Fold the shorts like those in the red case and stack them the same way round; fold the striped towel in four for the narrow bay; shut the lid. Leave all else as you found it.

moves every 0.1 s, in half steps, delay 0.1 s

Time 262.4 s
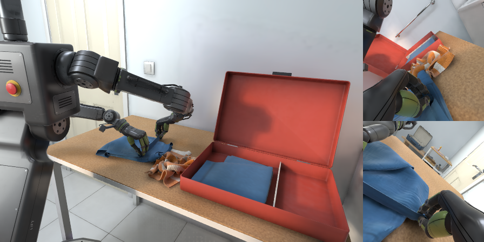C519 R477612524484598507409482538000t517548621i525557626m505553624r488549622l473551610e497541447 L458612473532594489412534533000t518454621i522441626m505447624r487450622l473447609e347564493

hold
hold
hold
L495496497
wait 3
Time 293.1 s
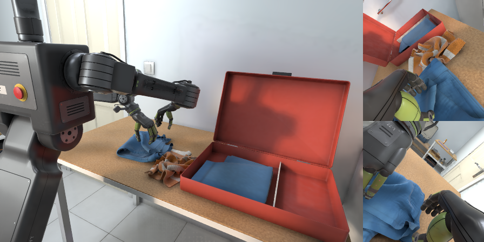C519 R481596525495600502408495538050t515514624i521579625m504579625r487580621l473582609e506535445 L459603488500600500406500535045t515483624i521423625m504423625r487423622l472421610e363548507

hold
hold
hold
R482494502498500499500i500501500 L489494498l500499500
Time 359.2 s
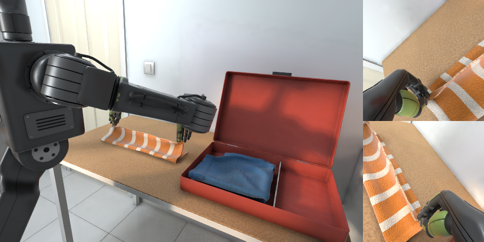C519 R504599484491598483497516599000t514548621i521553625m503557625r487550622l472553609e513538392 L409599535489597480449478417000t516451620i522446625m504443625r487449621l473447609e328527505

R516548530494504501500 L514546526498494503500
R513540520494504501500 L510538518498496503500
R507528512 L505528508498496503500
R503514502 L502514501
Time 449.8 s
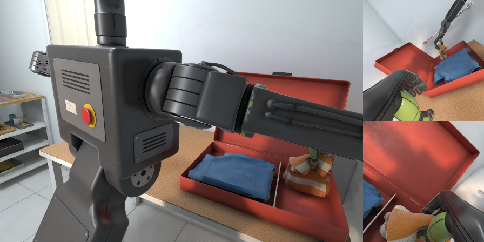C519 R620585415515595529544467584012t510524625i522549625m508553627r488553621l472589609e580524313 L478569477546588493413547513041t515482624i521425625m504425625r487424622l472423610e366515467

R486528474494500501500
R488526475496500502500
R488528475495500504500
R486530477
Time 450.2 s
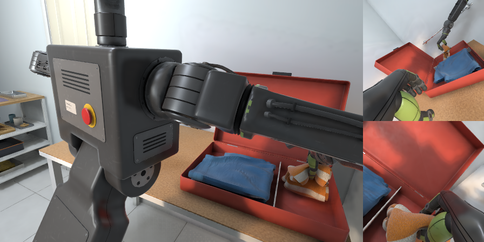C519 R618592410514596526544470585012t510524625i522549625m508553627r488553621l472589609e579525310 L478569477546588493413547513041t515482624i521425625m504425625r487424622l472423610e366515467

R486530477496500502500
R485530478495500504500i497483492
R487530480493500503500
R489532481493500503500
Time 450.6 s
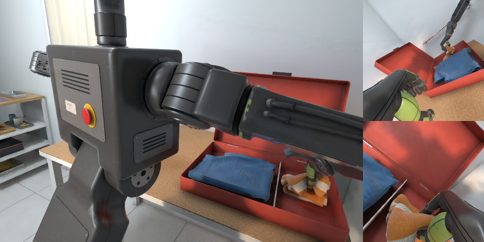C519 R615599405512597523545474586012t510523625i522549625m508552627r488553621l472589609e578526309 L478569477546588493413547513041t515482624i521425625m504425625r487424622l472423610e366515467

R491532485493500503500
R492528490
R496520495496500502500
R497510498
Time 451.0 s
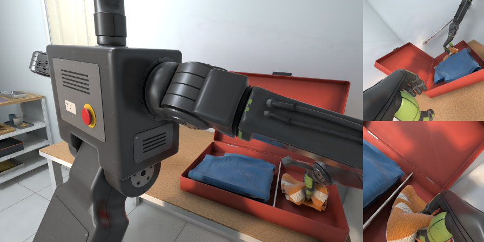C519 R613606402510598520545478587012t510523625i521548625m508552627r488552621l472589609e578528309 L478569477547588493413547513041t515482624i521425625m504425625r487424622l472423610e366515467

hold
R498498499498500499500
hold
hold
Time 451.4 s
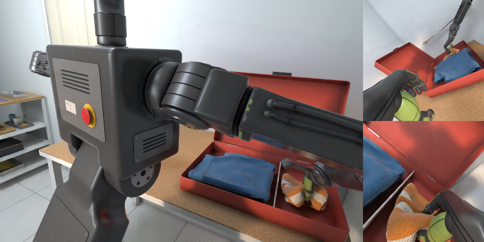C519 R613607402510598519545479587012t510523625i521548625m508552627r488552621l472589609e578528309 L478569477547588493413547513041t515482624i521425625m504425625r487424622l472423610e366515467

hold
hold
R498500499
hold
R498500499
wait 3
R494500494500500500500t507536488i498486493m497489494r500498499l500498501
R493500488t506526494i499499499m497496497r500503500l501490502
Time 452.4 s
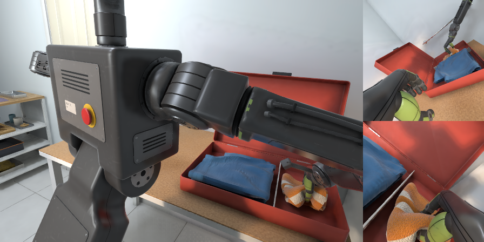C519 R613607402510598518545479587012t511523625i521548625m508552627r488552621l472589609e578528309 L478569477547588493413547513041t515482624i521425625m504425625r487424622l472423610e366515467

R493500488t505510498i500512501m497510498r500509500l501486501
R492500490496500502500t504509500i500511500m498510500r500510501l500482500
R493500488t504496499i499518499m498514498r500519500l500497497
R494498487494500501500t504502499i499511498m499508498r500510500l500496498
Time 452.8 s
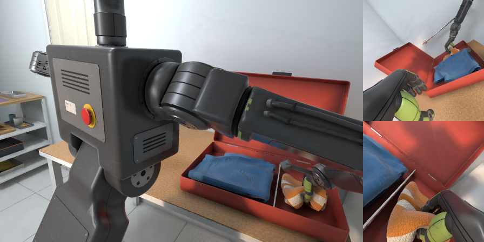C519 R612608400509598518545480587020t513526625i521560626m505562626r488560622l473573611e578528308 L478569476547588493413547513041t515482624i521425625m504425625r487424622l472423610e366515467

R493496486493500503500t503489499i499520497m499517497r500513499l501509499
R492494487492500505500t502495499i500509499m500507499r500503500l500504500
R492496487492500505500t501483499i500513500m500513500r500512500l500515500
R493494488491500503500t499492500i501502501m501504501r500507500l500508500
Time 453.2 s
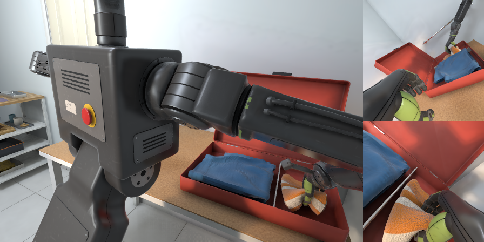C519 R611608397507599513545485588045t516519624i520580624m503578624r488575621l473576610e578526307 L478569477546588493413547513041t515482624i521425625m504425625r487424622l472423610e366515467

R494492487491500503500t499485501i501511501m500513501r500515500l500513498
R493492486492500505500t499495501i500504501m500505501r500507500l500506499e501486498
R492490487492500505500t499487500i500513500m500514500r500513500l500510497
R493488488492500505500t500496500i500505500m500505500r500505500l500505498
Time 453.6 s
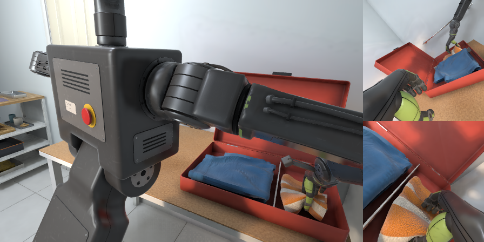C519 R609607394504600507546492589069t515504625i521589625m504589625r488589622l472591609e578524306 L478569477547588493413547513041t515482624i521425625m504425625r487424622l472423610e366515467

R495486490491500503500t500489500i500511500m500512500r500512500l500509496
R495484492492500505500
hold
Ri500501500
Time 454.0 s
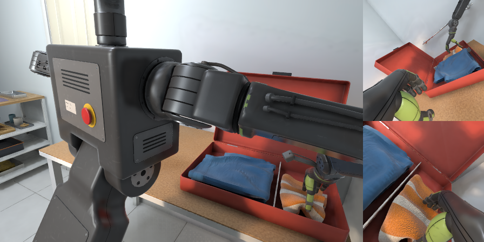C519 R608604392500600501546499589093t515493624i521601626m504601626r488601622l472599605e577522306 L478569477546588493413547513041t515482624i521425625m504425625r487424622l472423610e366515468

hold
hold
R498484499500494500500t500503501r500495500l500497501
R497468498498488499500t500509502i500497501m500498500
R494460498498480499500t500503500i500497500m500496500r500498500l500499501
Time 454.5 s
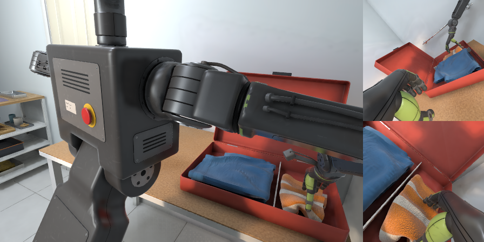C519 R608603392500600500545500589095t515492624i521602625m504603626r488602622l472600605e577522305 L478569477546588493413547513041t515482624i521425625m504425625r487424622l472423610e366515468

R492462497500472500500t500502500r500499500l500500501
R493472496500466500500t500499499i500500499m500497500
R493482496500464500500t500501499m500496499r500497500l500498501
R492488495500464500500
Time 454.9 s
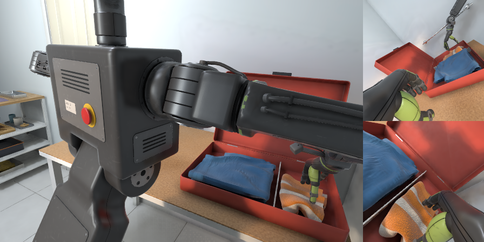C519 R607596392500600500527500596085t515497625i521596627m504599626r488598622l472598606e577520303 L478569477547588493413547513041t515482624i521425625m504425625r487424622l472423610e366515468

R490490493500464500500t500501500i500503499m501500500r500498500l500499500
R488490492500464500500t500509501i500502499m500498500r500498500
R487490491500462500500t500503500i500505498m500497500r500497500l500498501
R488492490500464500500i500502499m500499500r500499500l499502499
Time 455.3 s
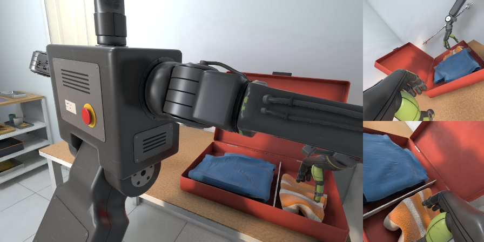C519 R605594390500600500500500600080t515500625i521594627m504596625r488596622l473594608e577520304 L478569477546588493413547513041t515482624i521425625m504425625r487424622l472423610e366515468

R488494490502464501500t500507500i500503499m500497500r500499500l499502499
R489496491502464501500t499500500i500506498r500498500l499500500
R490498493500462500500t499500500i500500498m500496501r500497500l499500500
R491498492498464499500t500498500l500501500
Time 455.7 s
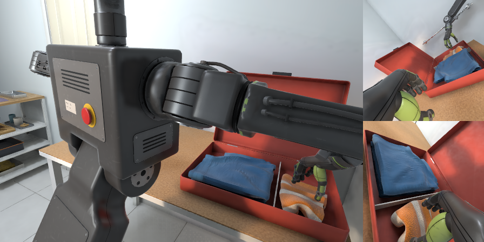C519 R603593389500600501473499596072t515506625i520593628m504592625r488593622l473591608e577520305 L478569477546588493413547513041t515482624i521425625m504425625r487424622l472423610e366515468

R489500491500464500500t500501500i501496498m500498500r500497500l500501500
R489500491500464500500t500503500i500506499e508500517
R489502491500464500500t501512500i500501501m500496500r500498500l500499500
R491502492501464498500t500501500i500499500m500499500
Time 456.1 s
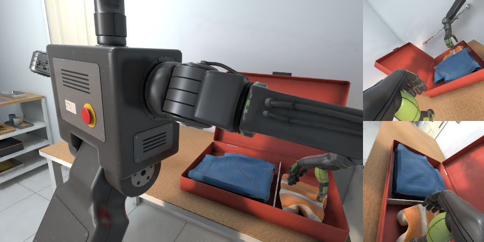C519 R601593387500600500448500585071t515505625i521593626m504589625r488590622l472591608e579521309 L478569477546588493413547513041t515482624i521425625m504425625r487424622l472423610e366514468

R490504489500464500500t500507500i500491500m500497500r500498500l500499500
R490504489500464500500t500496500i500500499m500499500
R490506489500466500500i500498500r500498500
R491504492500472500500i500497500l499503499
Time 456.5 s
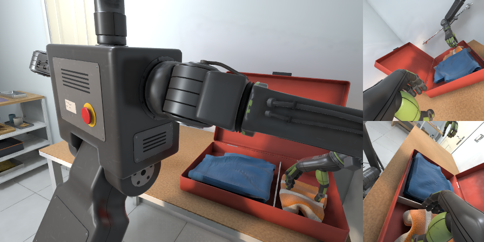C519 R599594385500600501426499568062t515511625i521590626m504587625r488588622l473586610e581523313 L478569477546588493413547513041t515482624i521425625m504425625r487424622l472423610e366514468

R494502494498480499500i500497500
R498500496498490499500i500498500
Rt500504500i500500499m500498500
Rt500511499i500497500m500496499
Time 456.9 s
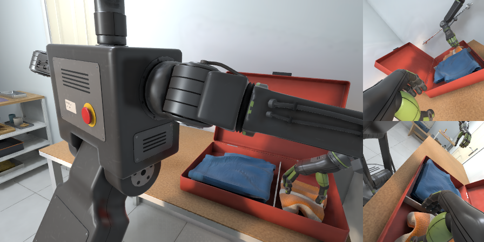C519 R598595384500600500417500555065t515507625i521588626m504586625r488587622l473586610e582524316 L478569477546588493413547513041t515482624i521425625m504425625r487424622l472423610e366514468

Rt500502500i500499500m500499500
R498500499t500496500m500502500l499504499
R501514498500498500500
R504532498500496500500l499504499
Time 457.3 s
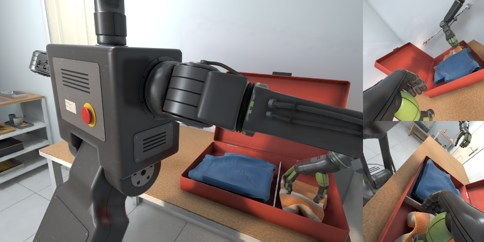C519 R598595384500600500417500555059t515511625i521586626m504585625r488587622l473586610e582524316 L478569477546588493413547513041t515482624i521425625m504425625r487424622l472423610e366514468

R505542496l500501500
R505544496
R502540497e503508514
R499534497
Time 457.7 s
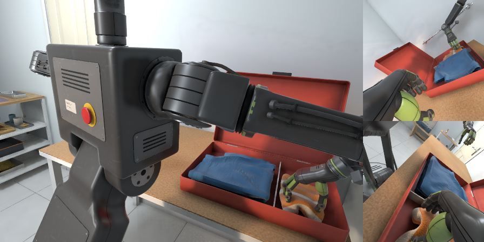C519 R599604384500600500416500554063t515508625i521586626m504586625r488587622l472589609e582527319 L478569477546588493413547513041t515482624i521425625m504425625r487424622l472423610e366514468

R498526499
R497524498
R497518501
R498512499
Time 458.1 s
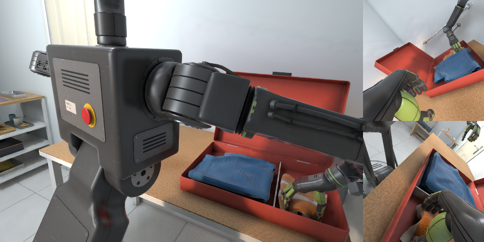C519 R599610383500600500416500554063t515508625i521586626m504586625r488587622l472589609e582529321 L478569477547588493413547513041t515482624i521425625m504425625r487424622l472423610e366514467

hold
hold
R499504497502500504500r499501500
R499504497505500508500t500495500i500505500m499505501r499505500l500503499
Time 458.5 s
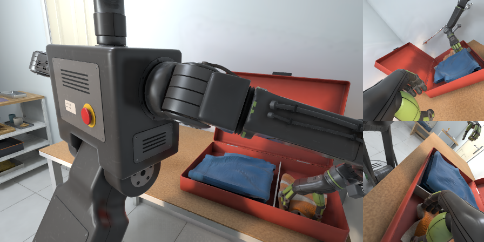C519 R599612384500600500416500554063t515507625i521586626m504586625r488586622l472589609e582530322 L477569477547588493413547513041t515482624i521425625m504425625r487424622l472423610e366515468

Rm499506501r499506500
R499502497t500495499i501505499m500506500r500505500
Rt500495499i500502499m500505500
Rt500490499i500504500m500508500r500504500l500504498
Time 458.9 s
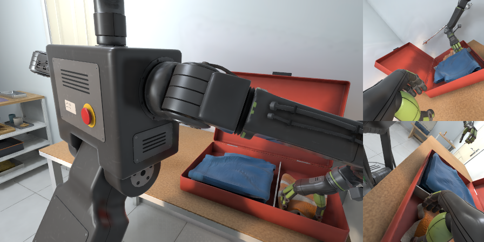C519 R599612384497600502416496554069t515506625i521591625m504590625r487592622l472592608e582531322 L477569477547588493413547513041t515482624i521425625m504425625r487424622l472423610e366515468

Rt500489499m500508500r500503500
R502502497t500490499
Rt500492499
Rt499489499i500504500m500505500r500504500l499506497
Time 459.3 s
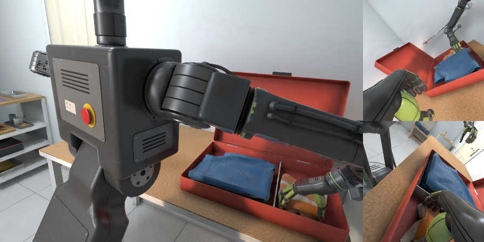C519 R599612384497600502416496554082t515499624i521594625m504597625r487595622l473593608e582531322 L477569477547588493413547513041t515482624i521425625m504425625r487424622l472423610e366515467

Rt499491499i500505500m500505500
hold
Rt500499500i500502500
Rt500508502i500498500m500499500r500496500l499501500
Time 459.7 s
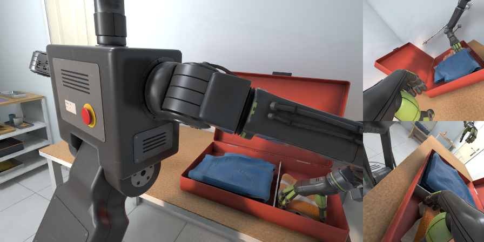C519 R600612383497600502416496554096t515489623i521599626m504602625r487599622l473595607e582531322 L478569477546588493413547513041t515482624i521425625m504425625r487424622l472423610e366515468

Rt500517503i500493501m500496500
Rt501525503i500489501m500493500
Rt501523501i500489501m500493500r500498500l500499500
Rt500513500i500494500r500498500
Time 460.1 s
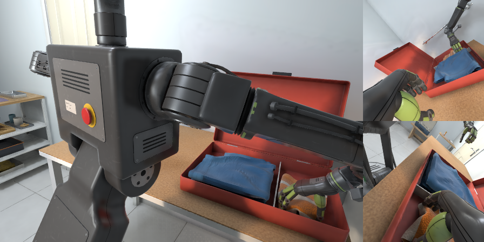C519 R600612383497600502416496554077t515504626i521593626m504598625r487596622l472596607e582531322 L478569477547588493413547513041t515482624i521425625m504425625r487424622l472423610e366515467

Rt500499500i500501500m500499500r500501500l500501500
Rt499484500i500508500m500504501r500505500l500505498
Rt500477498i500512499m500507500r500508500l500507497
R501498498m500506500
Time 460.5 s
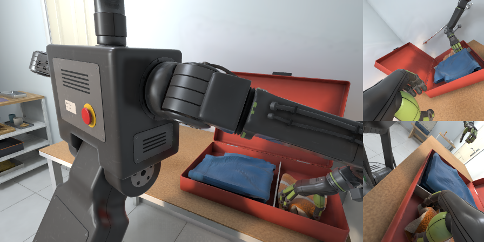C519 R600612383497600502416496554069t515509627i521591627m504597625r487596622l472597606e582531322 L478569477547588493413547513041t515482624i521425625m504425625r487424622l472423610e366515467

Ri500509498m500505500
Rt500493498i500510497m500507500r500505500l500504498
Ri500510497m500507500
Ri500503499
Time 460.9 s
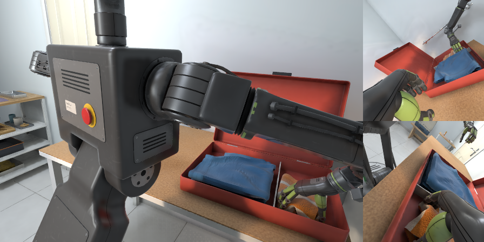C519 R600612383497600502416496554096t515492624i521604624m504605626r487604622l472602603e582531322 L478569477546588493413547513041t515482624i521425625m504425625r487424622l472423610e366515467

Ri500498501m500501500
R499498497t500499500m500498500
hold
Rm500498500
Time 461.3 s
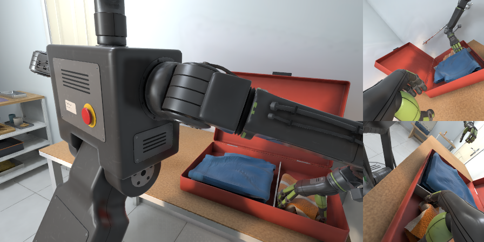C519 R600612383497600502416496554096t515488623i521607624m504608625r487607622l472604602e582531322 L478569477547588493413547513041t515482624i521425625m504425625r487424622l472423610e366515467

hold
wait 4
R498484499
R498468499499500497500t500501500i500499500r500496500l500498501
R499452502498506496500t500506502i500497501m500498500r500494500l500496502
